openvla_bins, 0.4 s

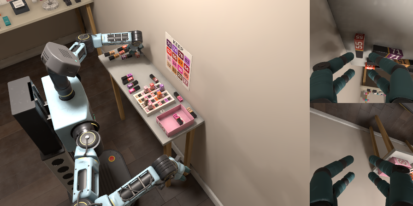R 102 278 1106, 32 25 91, -80 -45 40, 27, tips 19 -22 131, 19 21 131, -19 21 131, -19 -21 131. L -138 -368 1788, -14 11 98, -86 49 -18, 26, tips 19 21 131, 19 -21 131, -19 -21 131, -19 21 131. Base. Camera 1228, -4 -62 -78

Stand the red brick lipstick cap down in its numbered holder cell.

128 128 128 128 128 128 61 128 128 128 128 128 128 128 128 128 128 128 128 133 134 137 129 131 125 59 128 128 128 128 128 128 128 128 128 128 128 128 128 128 128
